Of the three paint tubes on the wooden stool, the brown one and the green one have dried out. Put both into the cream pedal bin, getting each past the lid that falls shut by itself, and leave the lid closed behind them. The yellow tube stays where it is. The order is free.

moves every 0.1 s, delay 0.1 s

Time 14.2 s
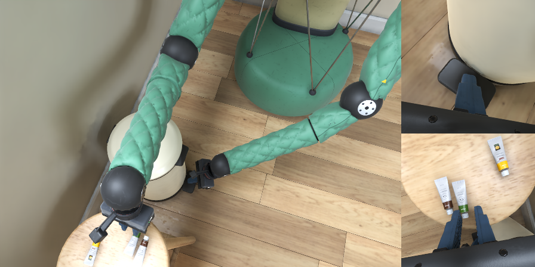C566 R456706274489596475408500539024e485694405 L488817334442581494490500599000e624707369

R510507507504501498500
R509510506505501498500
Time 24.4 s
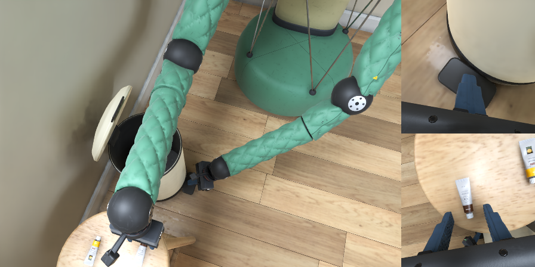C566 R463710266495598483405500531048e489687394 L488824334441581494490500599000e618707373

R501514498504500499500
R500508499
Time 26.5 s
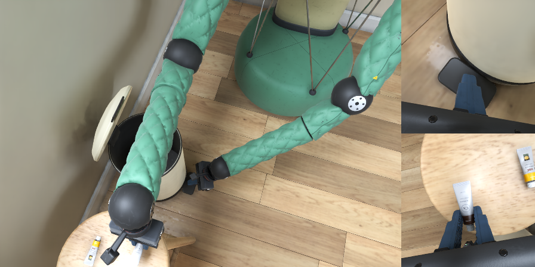C566 R462705265492597475405500531019e488689397 L488824334441581494490500599000e618707373

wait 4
R500499516498505501500
R499501533497509502500
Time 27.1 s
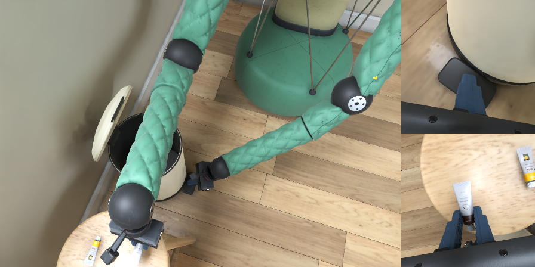C566 R462705266492597475405500531019e488691399 L488824334441581494490500599000e618707373

R499505545496512503500
R499507549495514504500
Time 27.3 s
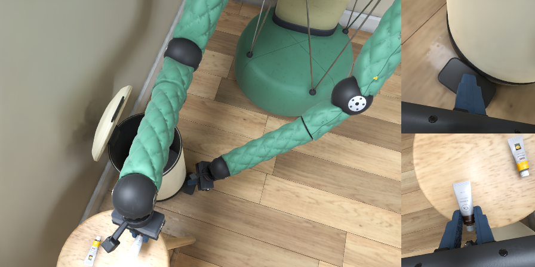C566 R462706274488596473408500539019e488698408 L488824334441581494490500599000e618707373

R499511552495515504500
R498513553496515503500
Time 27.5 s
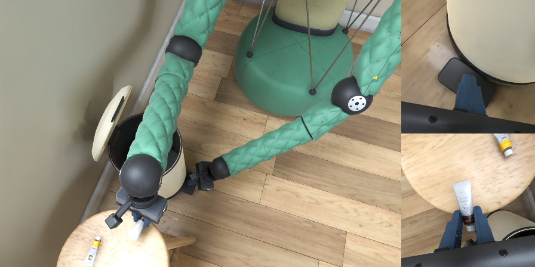C566 R462708284482594471412499548019e489705418 L488824334441581494490500599000e618707373

R498515552496514503500
R499518550496513503500e506526549
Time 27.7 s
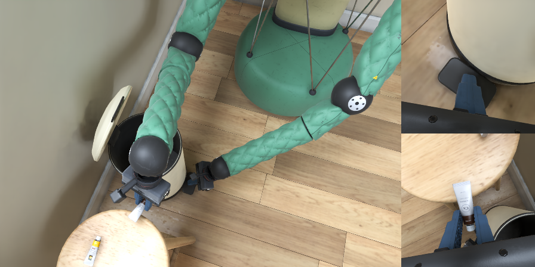C566 R461711296477593470418499557019e490712429 L488824334441581494490500599000e618707373

R498522548496513503500e508524549
R497526546496513503500e511522547
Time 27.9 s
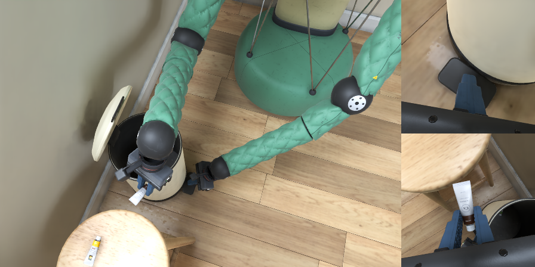C566 R461715306473591469424499565019e492717439 L488824334441581494490500599000e618707373

R498531543497510502500e511519546
R498536540499507500500
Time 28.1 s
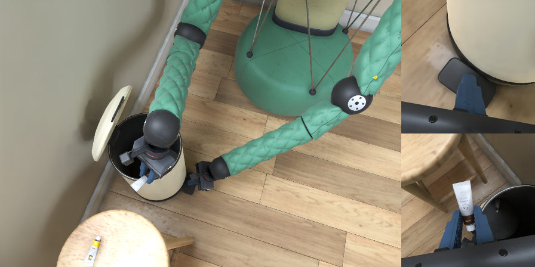C566 R461722316468590469430500572019e494721450 L488824334441581494490500599000e618707373

R497539535501503498500
R497543533503501498500
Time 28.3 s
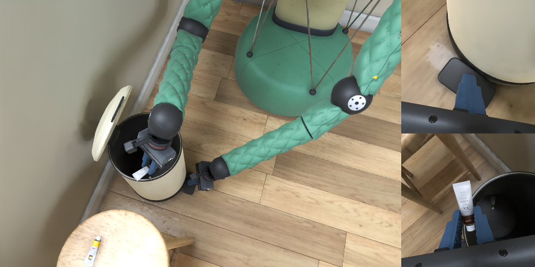C566 R460730324467590470433500574019e496724459 L488824334441581494490500599000e617707373

R497544530503500498500
R498544528503500498500
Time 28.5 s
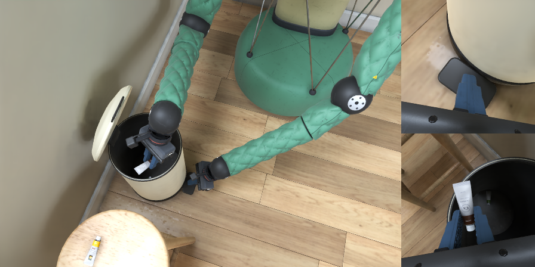C566 R459739330469591472433500575019e497725466 L488824334441581494490500599000e618707373

R498536523502500498500
R498527517501500498528
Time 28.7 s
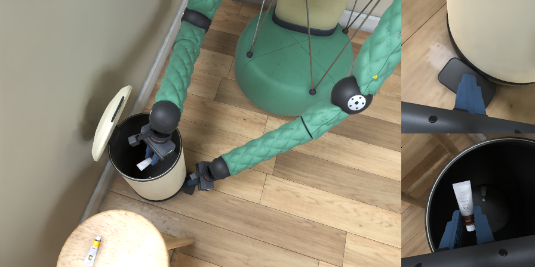C566 R459749336470592474433499574019e499727471 L488824334441581494490500599000e617707373

R499513509
R500504503
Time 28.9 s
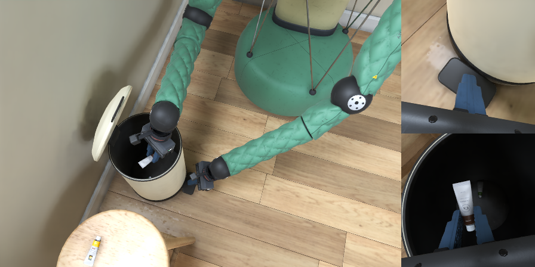C566 R458754339472592475433500574028e499727474 L488824334441581494490500599000e617707373

hold
hold
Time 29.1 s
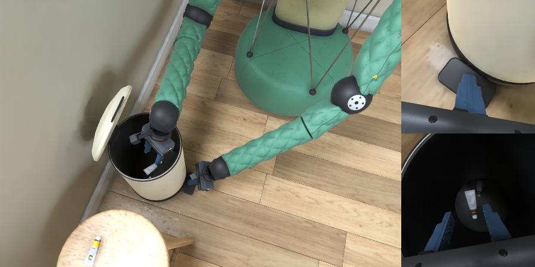C566 R458754339472593475433500574047e500727474 L488824334441581494490500599000e617707373

hold
R504483499499500501500
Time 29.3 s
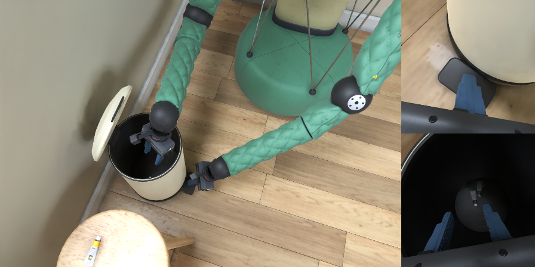C566 R458754339472593475433500574047e500727474 L488824334441581494490500599000e617707373

R508466497498500503500
R512454495497500503500
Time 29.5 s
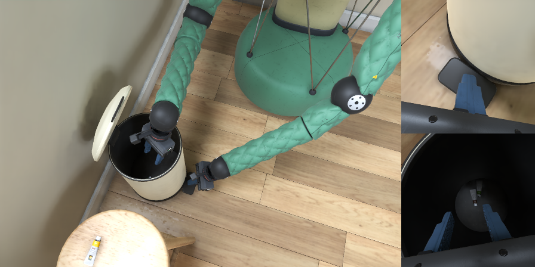C566 R459750339471592474433500575047e499727473 L488824334441581494490500599000e617707373

R516450494497500503500e496498488
R524452491498500503500
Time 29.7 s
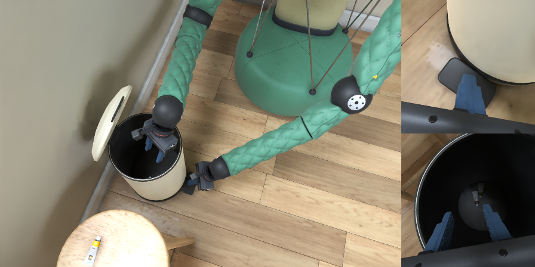C566 R462740338469591472433500574047e499727471 L488824334441581494490500599000e617707373

R533458489498499503500
R542470486
